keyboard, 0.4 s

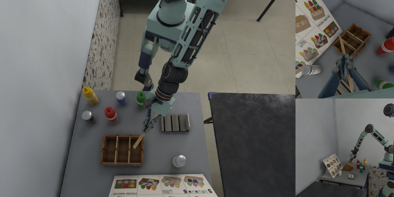R 14 697 182, -32 83 -46, -82 0 57, 4. Base. Camera 872, 3 91 42, 100 -3 0

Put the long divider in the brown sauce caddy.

> a48 r3 s37 e16 x4
